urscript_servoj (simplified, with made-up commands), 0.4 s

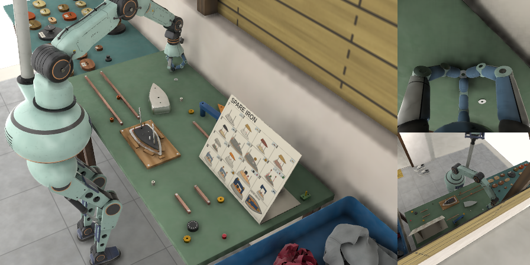R joints -17 59 63 -3 51 103, 595 194 -1, 0 0 -100, 11 -99 0, 14, tips 0 -16 132, 12 7 132, -13 7 132. Torso joints 276. Base. Camera -342 -1620 1246, 40 67 -63, 86 -51 0
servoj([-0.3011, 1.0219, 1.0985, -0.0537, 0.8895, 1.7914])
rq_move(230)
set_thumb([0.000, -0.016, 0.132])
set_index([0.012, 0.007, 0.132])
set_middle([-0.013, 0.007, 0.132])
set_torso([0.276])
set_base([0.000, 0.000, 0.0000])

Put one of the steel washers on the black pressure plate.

servoj([-0.2845, 0.9119, 1.2201, -0.0509, 0.8770, 1.7649])
rq_move(255)
set_thumb([0.000, -0.014, 0.130])
set_index([0.009, 0.005, 0.130])
set_middle([-0.009, 0.005, 0.129])
